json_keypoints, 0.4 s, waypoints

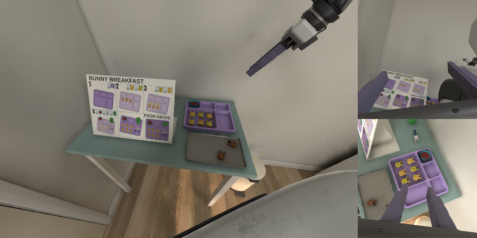R 473 -444 1172, 42 27 -87, 55 -84 0, 40. L 92 360 1248, 82 -52 24, -57 -73 37, 128. Base. Head -20 45. Camera 146 -27 1357, 67 -24 -71, -34 -94 0
{"right": {"points": [423.1, -476.8, 1275.9, 456.9, -418.8, 1172.0, 489.5, -468.9, 1171.9]}, "left": {"points": [-6.5, 422.4, 1218.5, 49.1, 305.8, 1275.1, 134.2, 413.9, 1220.5]}, "base": [0.0, 0.0, 0.000], "head": [-0.350, 0.783]}

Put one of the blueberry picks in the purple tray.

{"right": {"points": [422.0, -479.3, 1274.9, 456.0, -421.1, 1171.3, 488.6, -471.2, 1171.0]}, "left": {"points": [-5.1, 420.7, 1218.6, 50.3, 304.1, 1275.1, 135.6, 412.0, 1220.6]}, "base": [2.3, 0.1, 0.041]}
